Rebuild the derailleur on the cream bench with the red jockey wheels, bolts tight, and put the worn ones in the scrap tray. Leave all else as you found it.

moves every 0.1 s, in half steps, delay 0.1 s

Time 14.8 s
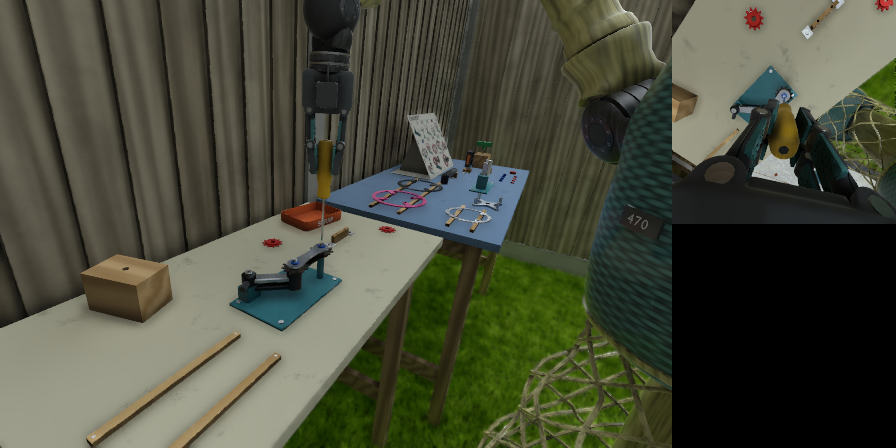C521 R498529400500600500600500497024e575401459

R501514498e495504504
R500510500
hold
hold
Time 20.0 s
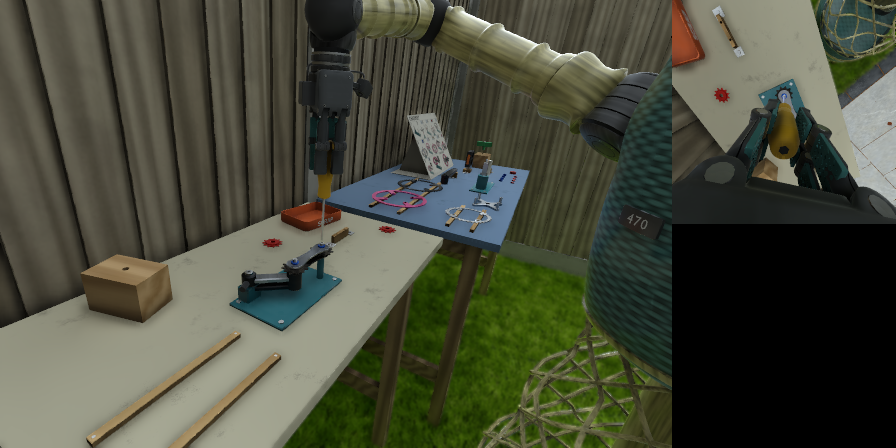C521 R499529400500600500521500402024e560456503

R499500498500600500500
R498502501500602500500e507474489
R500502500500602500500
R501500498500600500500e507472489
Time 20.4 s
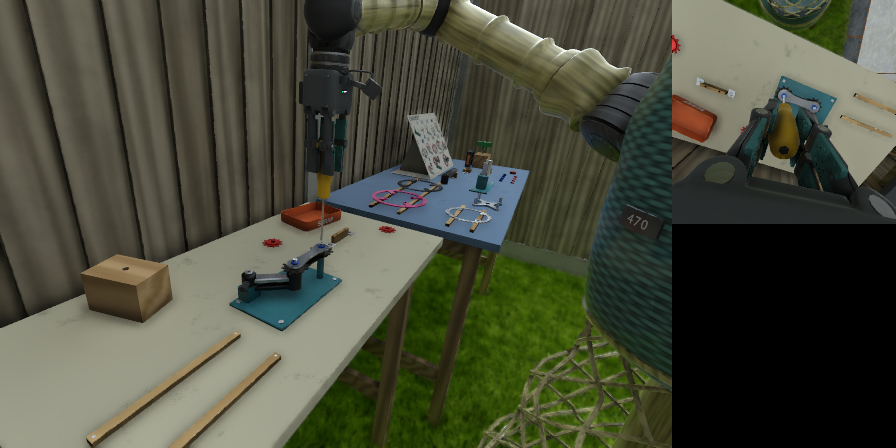C521 R499529400500600500447500415024e561451501

R501500498500602500500
R499502498500600500500e509470489
R499502498500600500500
R499500498502604499500e507466483
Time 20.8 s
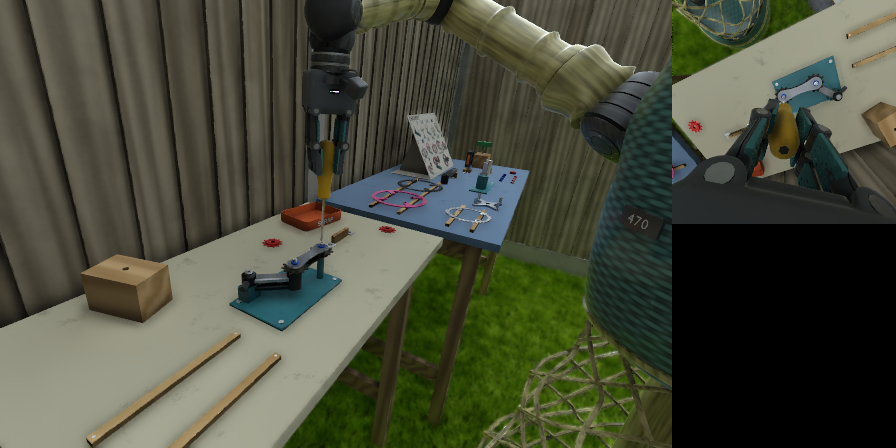C521 R499529400500600499403500477024e563445498

R501500498502604499500
R501500498500606500500e511462480
R499500498501608502500
R500500500500606500500e511460476
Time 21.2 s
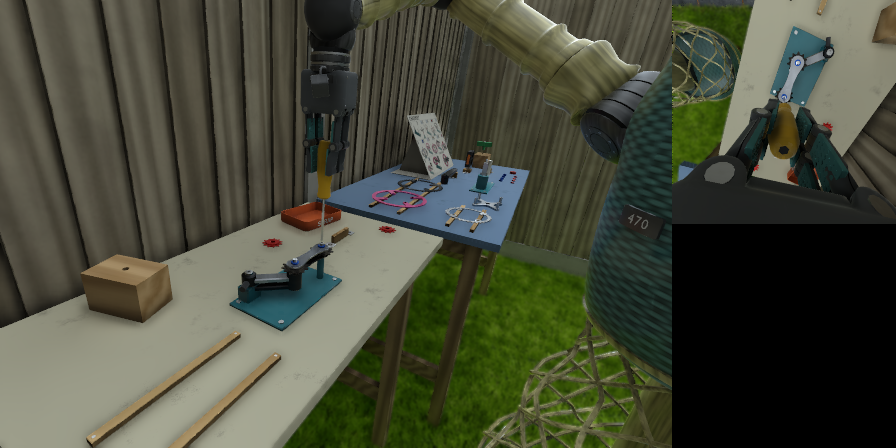C521 R499529400500600500416500555024e565437494

R499500498500606500500
R500502500500606500500e514458471
R501500498500606500500
R501500498500608500500e514452462
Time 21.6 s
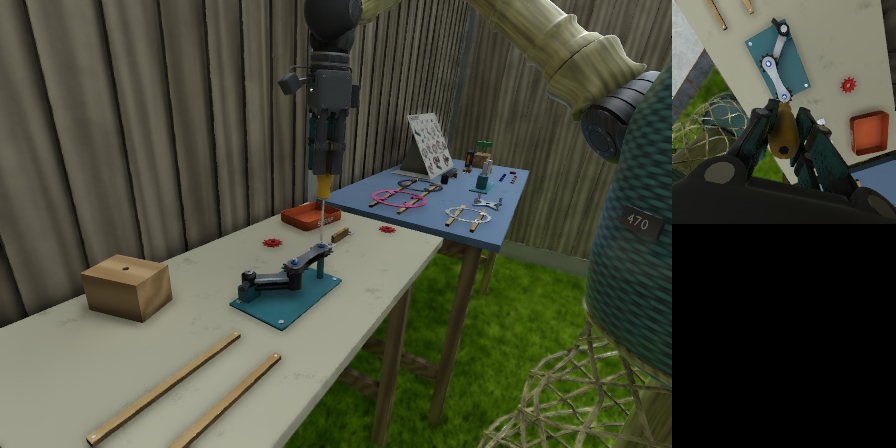C521 R499529400500600500483500598024e567427488

R499500498502606499500
R500502500500606500500e515448452
R499500498500606500500e518450451
R499500498500602500500
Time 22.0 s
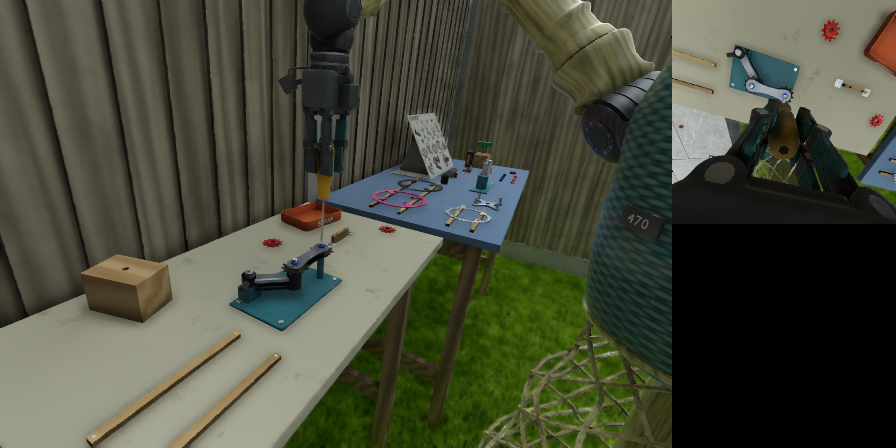C521 R498529400500600500560500580024e570416478

R499502498500598500500e517448440
R501502498502586499500e515456447
R502502499502570499500
R501504502501552502500e510474464
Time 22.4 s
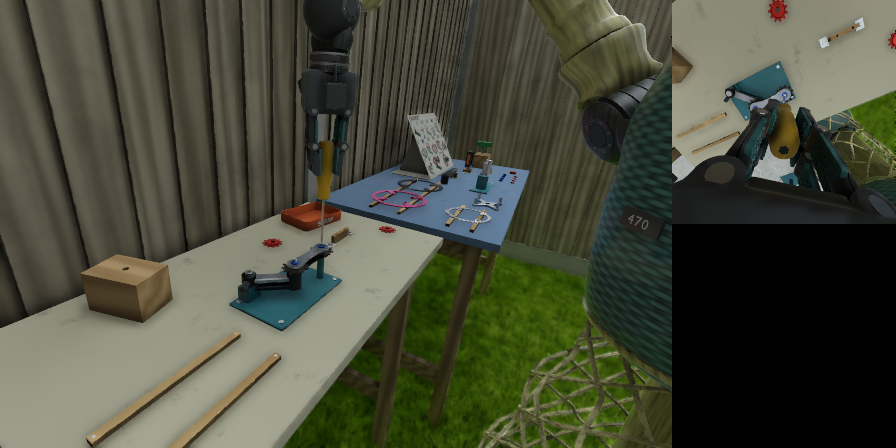C521 R499529400501600500598499522024e573405465

R500502500501536502500
R502502499500522500500
R500502500500510500500
hold
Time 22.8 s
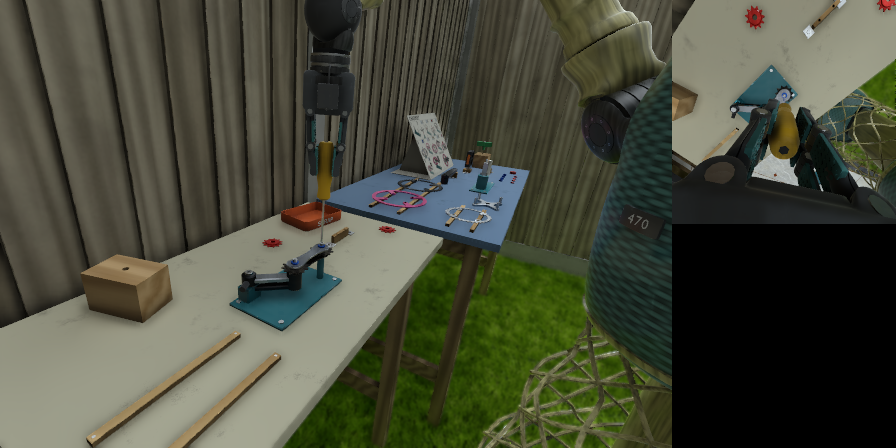C521 R499530400500600500600500498024e575401459

R499502498
hold
hold
hold
hold
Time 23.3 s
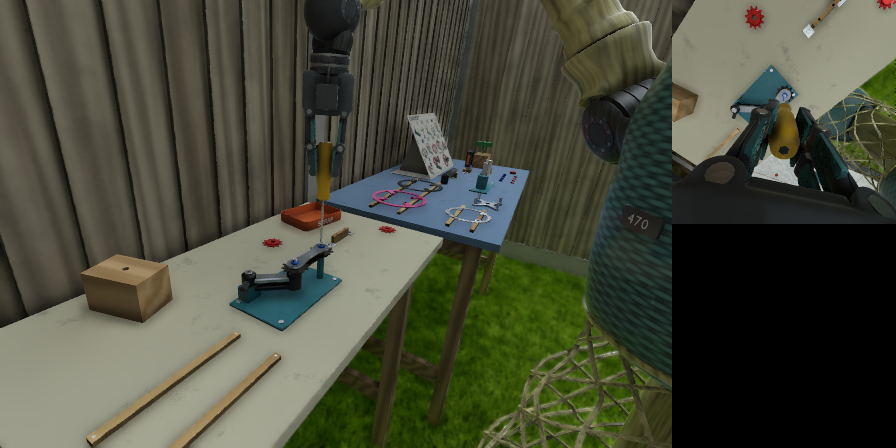C521 R498530400500600500600500497024e575401458

R501500502
R501498504
R501500502
R500504500
R499510498
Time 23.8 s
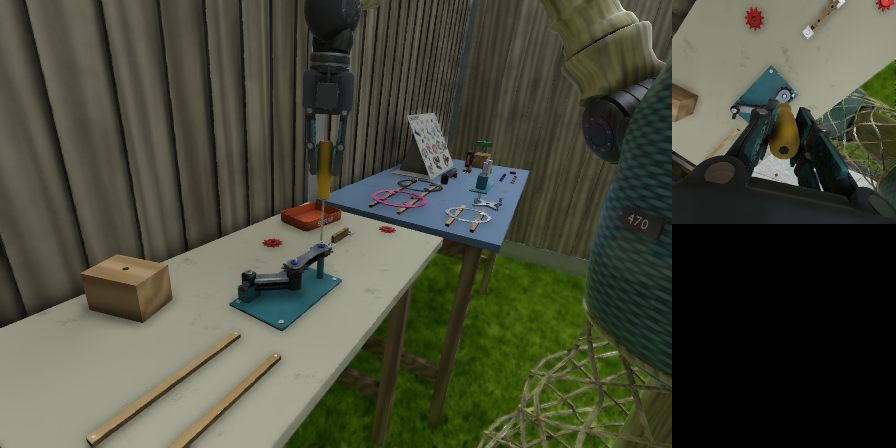C521 R498529400500600500600500497024e575401459

R502514499
R502510499
hold
hold
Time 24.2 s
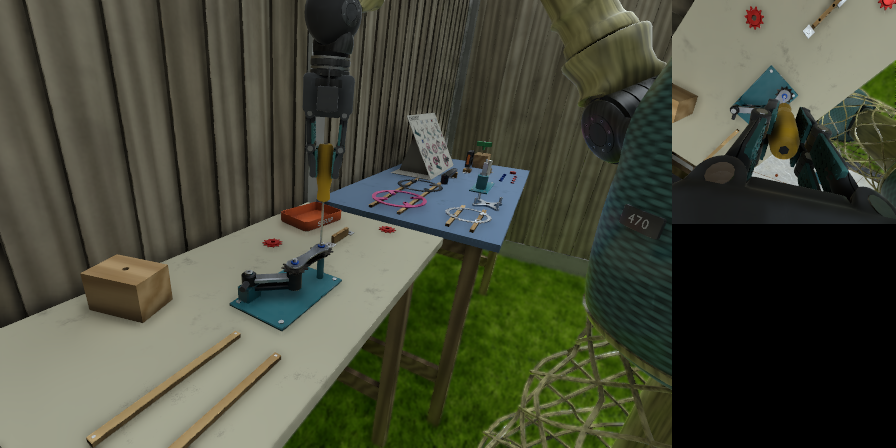C521 R499531400499600500600501497024e575401458

R500510500499484498500
R500510500499464498500e491524532
R500510500499436498500e487538554
R500510500499412498500e483550568
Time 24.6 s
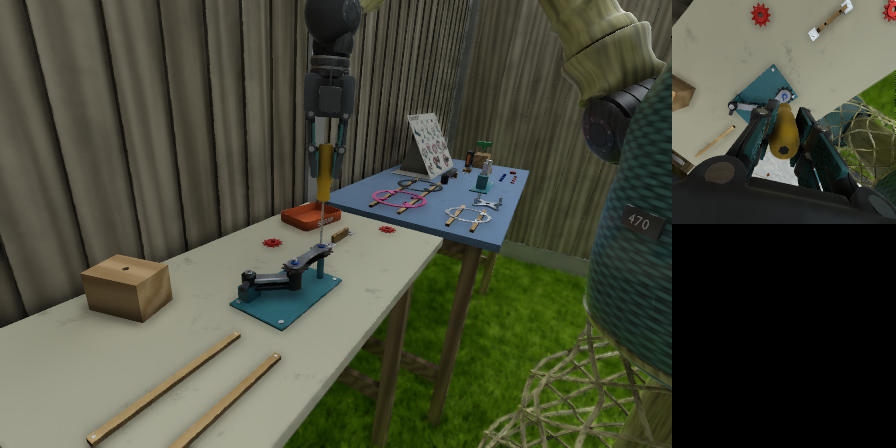C521 R498531400500600500599500511024e574403461

R502510499499400498500e482556572
R502510499499400498500e482556566
R502510499499416498500e485548553
R502510499499436498500e489538539
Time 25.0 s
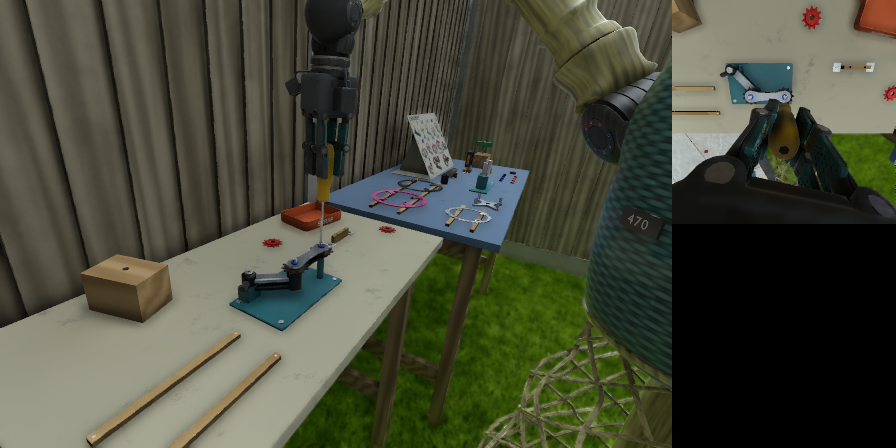C521 R498531400499600501569500573024e571413475

R502510499499464498500
R502510499499486498500
hold
hold
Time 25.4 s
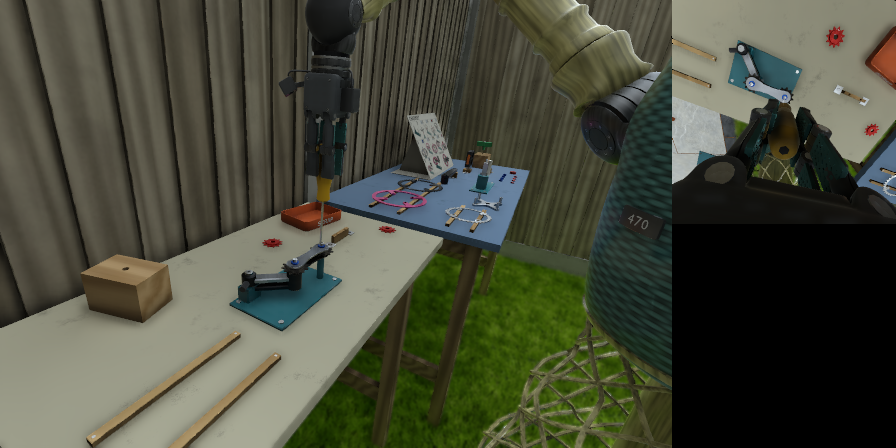C521 R499531400499600500543500590024e569418480

R500500500
R500494500499504498500
R500494500499516498500
R502496499500532500500
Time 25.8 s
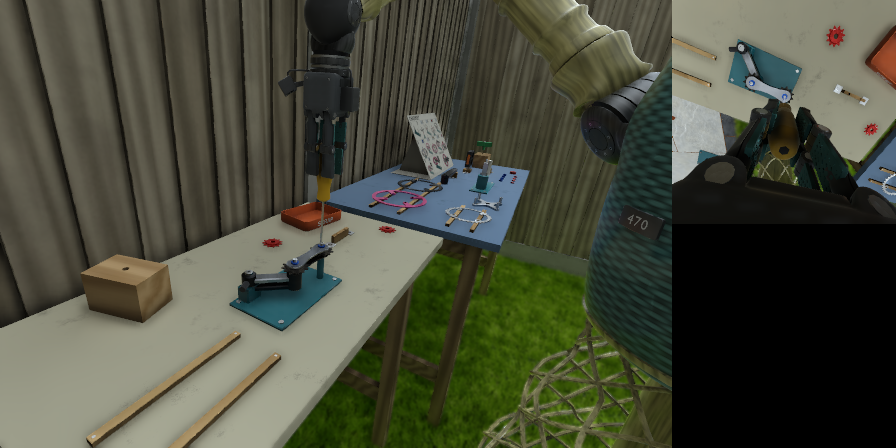C521 R499530400500600500544500590024e570418480

R501500498500552500500e510472476
R499500498500568500500
R500502500500576500500e514462456
R502500499500576500500
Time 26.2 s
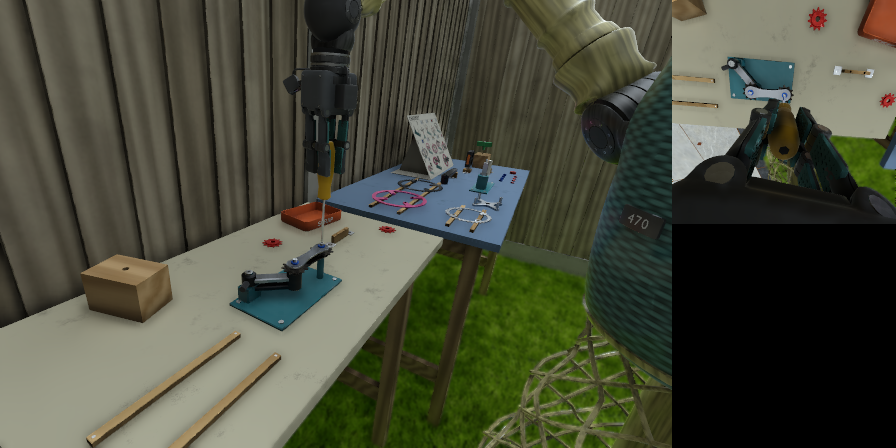C521 R499529400500600500574500567024e571412474

R502500499502576499500e514460450
R499500498502572501500
R499502498501556502500e511470459
R500500500500538500500
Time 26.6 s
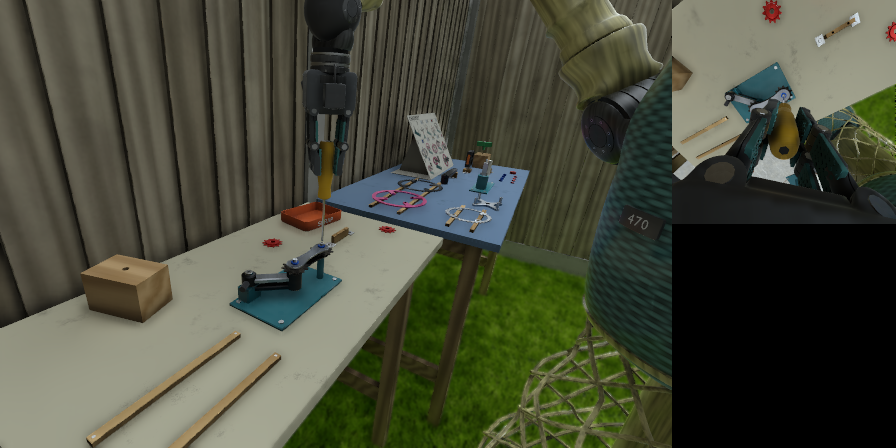C521 R499529400500600500599500515024e574403463

R501500502500520500500
R500502500
hold
hold
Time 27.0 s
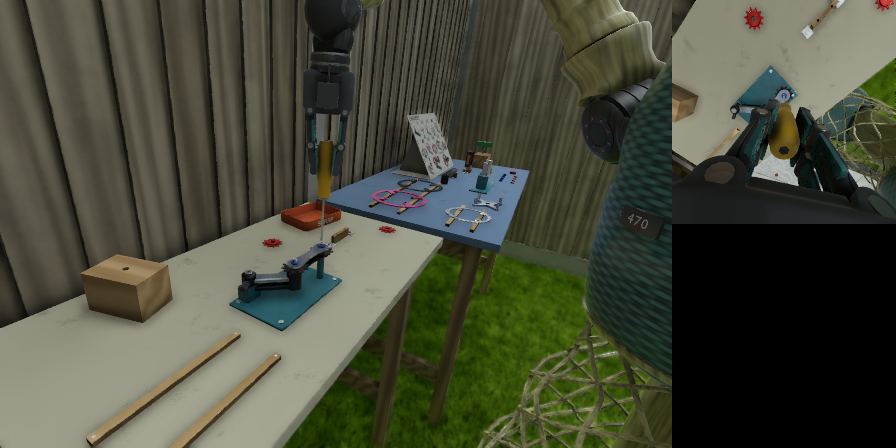C521 R499529400500600500600500497024e575401459

R500502500
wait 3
R502502499
R502506501
R502510501
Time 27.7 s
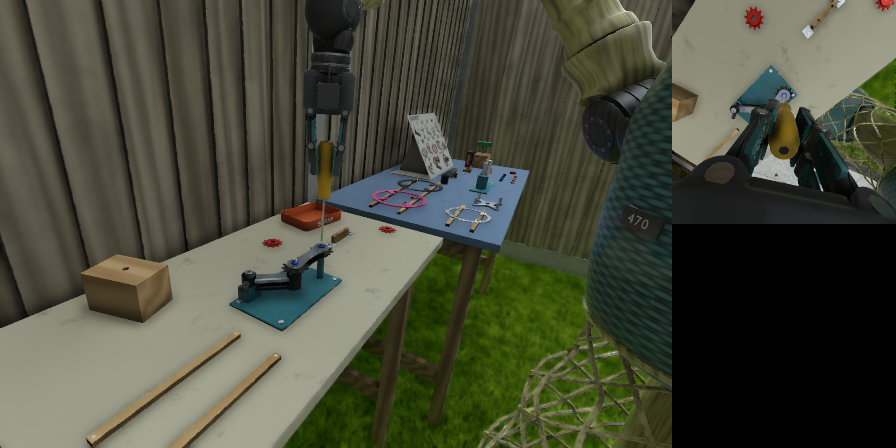C521 R499529400500600500600500497024e575401459

R502514499
hold
R499508498499500498500
hold
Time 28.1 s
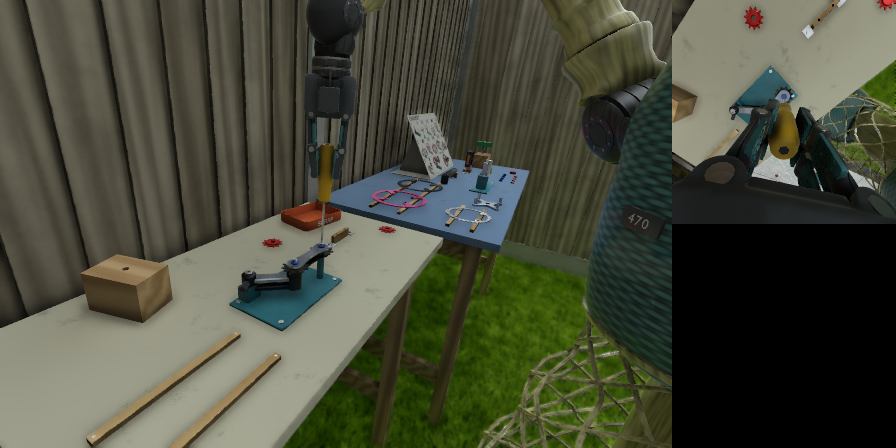C521 R499531400499600500600501497024e575401458

hold
R502504499
R502506499
hold
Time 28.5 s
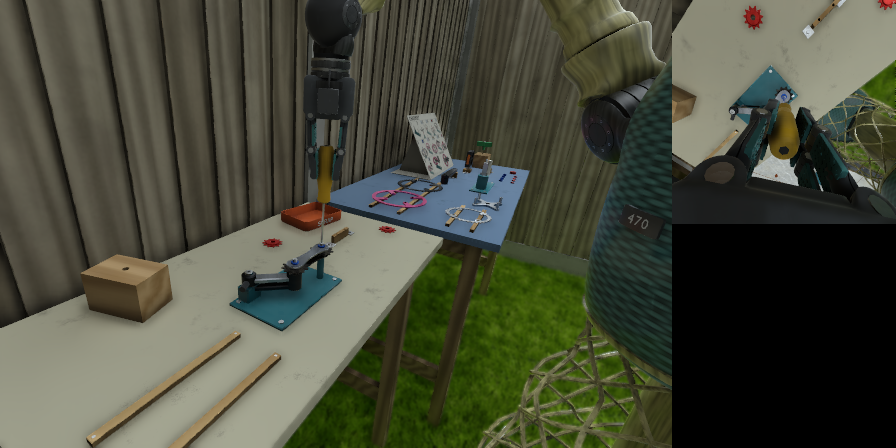C521 R499531400500600500600500497024e574401458

hold
R502506499499484498500e496514520
R502506499499464498500
R502506499499434498500e488538556
R502506499499406498500
